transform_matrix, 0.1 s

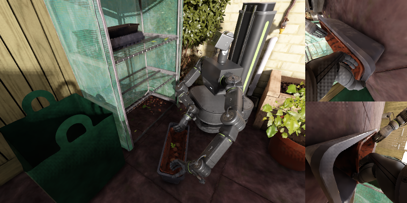R 439 194 123, 67 -31 -68, 32 94 -12, 0, tips 14 35 104, 18 48 105, 3 45 106, -11 41 102, -23 43 92. L 554 527 126, 81 3 -59, 22 91 34, 46, tips 13 -10 104, 18 -69 105, 3 -69 105, -10 -69 102, -24 -70 92. Camera 714 973 962, -11 -81 -57, -99 16 -4
right matrix: -0.674 0.318 0.667 0.439 0.135 0.941 -0.312 0.194 -0.727 -0.120 -0.676 0.123; gripper: 0.000; thumb: 0.014 0.035 0.104; index: 0.018 0.048 0.105; middle: 0.003 0.045 0.106; ring: -0.011 0.041 0.102; little: -0.023 0.043 0.092
left matrix: -0.545 0.218 0.810 0.554 0.403 0.915 0.025 0.527 -0.735 0.340 -0.586 0.126; gripper: 0.046; thumb: 0.013 -0.010 0.104; index: 0.018 -0.069 0.105; middle: 0.003 -0.069 0.105; ring: -0.010 -0.069 0.102; little: -0.024 -0.070 0.092

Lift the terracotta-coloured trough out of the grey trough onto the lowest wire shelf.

right matrix: -0.674 0.319 0.666 0.439 0.135 0.940 -0.314 0.194 -0.726 -0.122 -0.677 0.127; thumb: 0.014 0.047 0.099; index: 0.017 0.041 0.102; middle: 0.003 0.039 0.103; ring: -0.011 0.038 0.101
left index: 0.018 -0.069 0.106
